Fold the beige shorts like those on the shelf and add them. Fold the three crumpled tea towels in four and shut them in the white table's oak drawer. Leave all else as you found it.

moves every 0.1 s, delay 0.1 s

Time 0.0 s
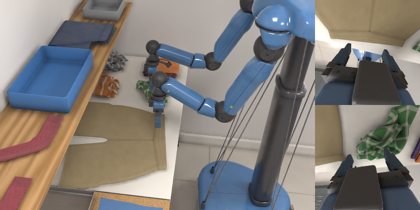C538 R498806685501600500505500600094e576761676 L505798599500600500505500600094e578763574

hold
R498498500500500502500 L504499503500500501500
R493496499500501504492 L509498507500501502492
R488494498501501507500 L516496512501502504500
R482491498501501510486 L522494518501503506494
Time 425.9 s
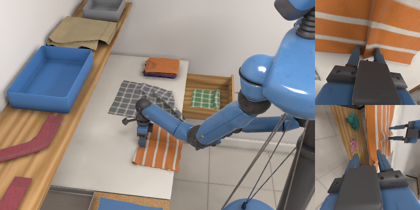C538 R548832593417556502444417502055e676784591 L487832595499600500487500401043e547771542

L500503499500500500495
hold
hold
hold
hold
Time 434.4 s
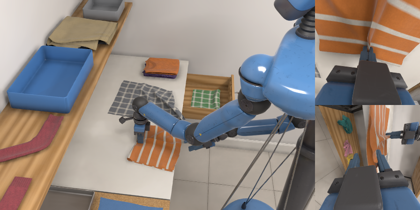C538 R540834594411545499455411500057e670785591 L484830596500600500487500401005e545769543

R487503500
R486502500
R486501500
R486500500
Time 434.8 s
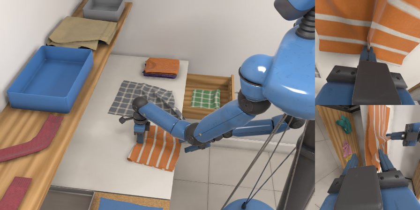C538 R534835594411545499455411500064e663786591 L484830596500600500487500401005e545769543

R486499500
R488500500
R490499500
R494499499500500499490
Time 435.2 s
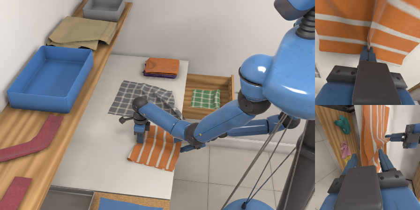C538 R528835594411545499455411500064e658786591 L484830596500600500487500401005e545769543

R499498500
R504496500500500500480
R507495500
R506495500500500500490
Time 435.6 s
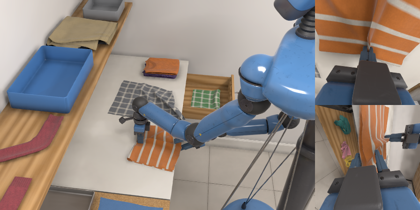C538 R529834594411545499455411500044e659786591 L484830596500600500487500401005e545769543

R505496500
R504496500500500500490 L500500500500500500495
R503496500
R502496500500500500490
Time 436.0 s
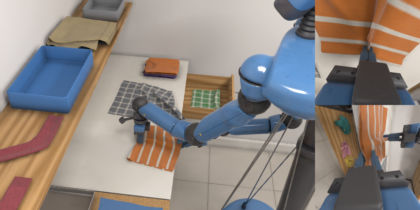C538 R531832594411546499454411500024e661786591 L484830596500600500487500401005e545769543

R501494500500500500494
R498493500500500500493
R495494500
R493495501
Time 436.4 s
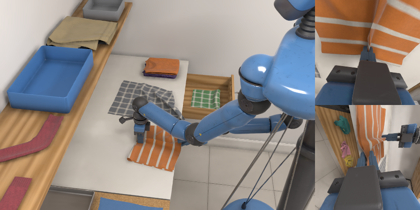C538 R530829594411546499454411500013e661786591 L484830596500600500487500401004e545769543

R496498500
R499502500500500501510
hold
R501501500500500500500
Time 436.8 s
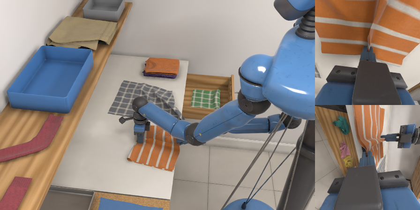C538 R529830594411545499455411500012e660786591 L484830596500600500487500401004e545769543

hold
R500500500500500500486
hold
hold
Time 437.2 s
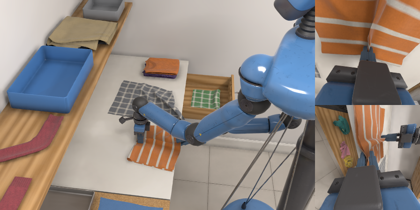C538 R529830594411545499455411500012e660786591 L484830596500600500487500401004e545769543

hold
hold
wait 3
R500495500499501499500 L500497500
R500490500498501499500 L501493500
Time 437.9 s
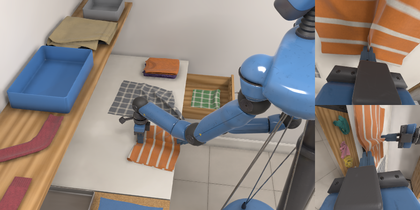C538 R529829594411545499455411500003e660786591 L484830596500600500487500401004e545769543

R501486501497501499500 L501489501
R501482502496502499500 L501486503
R501479503495503498500 L501484504
R501477504495503498500 L502483504
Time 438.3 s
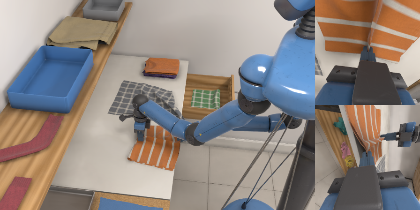C538 R530823595412547499453412506003e661786591 L484825596500600500487500401004e545769544

R501477505493505498500 L502482505
R502478506491506498500 L502481507
R502479508490507499500 L502481508
R502479510490507499500 L502482509
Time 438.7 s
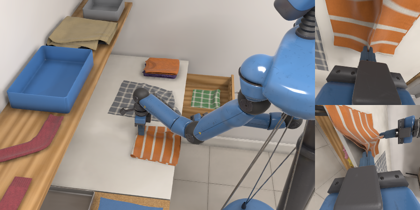C538 R530814597413549500451414517003e662786591 L485818599500600500487500401004e544768545

R502480511491507499500 L502482511
R502482510492506499500 L502484511
R502487508493505499500 L502488508
R502490506495503499500 L501491506
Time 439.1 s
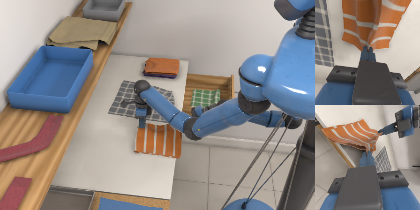C538 R531805601414551502453419534003e661786591 L486811603500600500487500401004e543766548

R501494503 L501495503
L501498501
hold
hold
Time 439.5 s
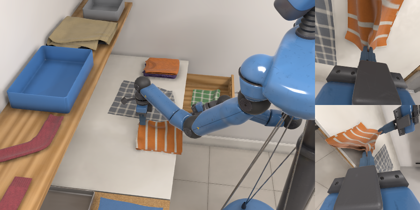C538 R532803603414551502453420539003e661786591 L487808605500600500487500401004e543765550

hold
R500497502498502500500 L501497502501500500500
R501493506496503500500 L501493505503500500500
R502488509495503500500 L502488508504500500500
R503485512493504499500 L502485510506500499500
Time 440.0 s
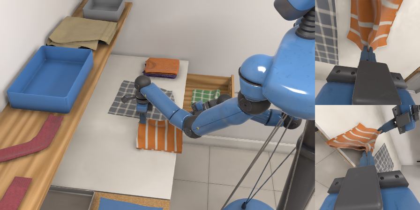C538 R532800605414551502455422544003e660786591 L487806607500600504487504401004e543764550

R503483513492505499500 L503483513507500499500
R503482514491506499500 L503483515508500499500
R504482515490506499500 L504482517509500499500
R504483515490506500500 L504483517510500499500
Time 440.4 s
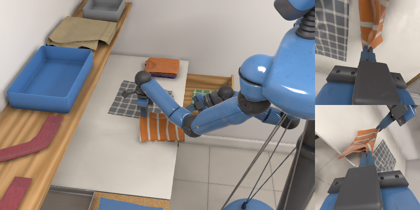C538 R533793611415553502457429556003e658786591 L488799612502599514487514402004e542764550

R503484514491506500500 L504484517511500499500
R503485512491506500500 L504486516512500498500
R503489509492505500500 L503490512510500498500
R502493506495503500500 L502493508507500499500
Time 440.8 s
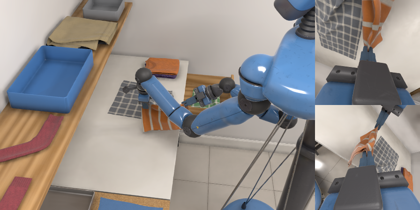C538 R535786617415553502463439570003e655786591 L490792620504595531487531406004e542764550

R501495503497502500500 L501496505
R501498501499501500500
L500500500501500500500
hold
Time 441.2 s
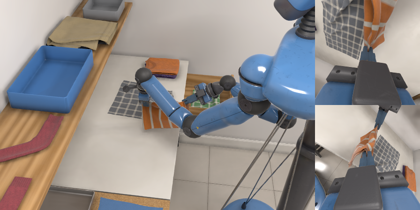C538 R535785618415553502465440572003e654786591 L490791621504594534487534407004e542764550

hold
hold
R500500500
hold
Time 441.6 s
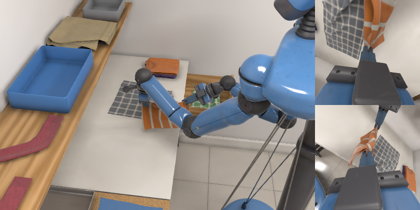C538 R535785618415553502465440572003e655786591 L490791621504594534488534407004e542764549

hold
hold
hold
hold
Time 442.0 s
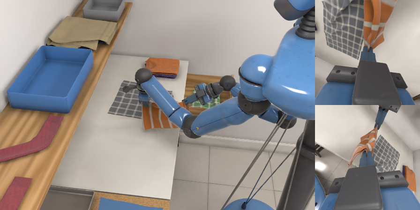C538 R535785618415553502465440572003e655786591 L490792621504594534488534407004e542764549

hold
hold
hold
hold
